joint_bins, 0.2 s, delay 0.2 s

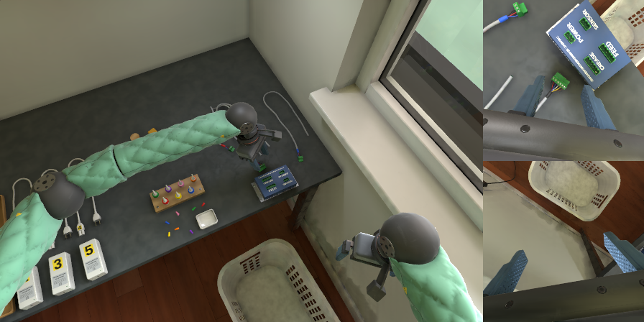R joints 100 75 -89 110 -84 99 -145, 674 -506 992, 0 0 -100, 0 100 0, 110. L joints 81 4 -80 57 -92 79 -50, 952 -192 833, 0 -30 -95, -98 19 -6, 53. Torso joints 548. Camera 469 -287 1722, 45 15 -88, 29 -96 -2

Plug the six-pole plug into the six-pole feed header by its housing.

128 128 128 128 128 128 128 255 133 119 117 117 122 139 92 123 128
